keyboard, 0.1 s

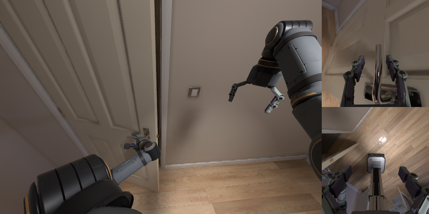R 337 239 345, 0 100 0, 76 0 -65, 106. L -174 563 437, -59 48 65, 9 -76 64, 54. Camera 1576, 0 58 82, 100 0 0

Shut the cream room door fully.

L> r3 w1 x40
